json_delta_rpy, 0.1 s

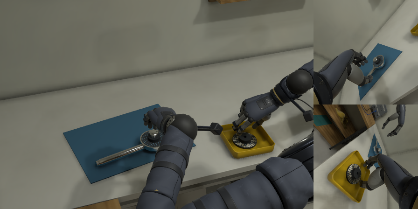R 468 -60 58, 39 -1 -92, 17 98 7, 47, tips 15 16 124, 24 78 125, 6 78 125, -10 40 63, -21 40 56. L 519 242 140, 37 1 -93, -84 43 -33, 44, tips 15 -17 124, 21 -76 125, 4 -76 125, -13 -77 122, -28 -78 110. Base. Camera -238 804 926, 66 -47 -58, -58 -81 0

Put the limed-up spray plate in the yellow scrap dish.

{"right": {"position": {"x": 2.5, "y": -3.5, "z": 15.9}, "rotation": {"roll": 1.5, "pitch": 0.3, "yaw": -1.7}, "grip": 0.50}}
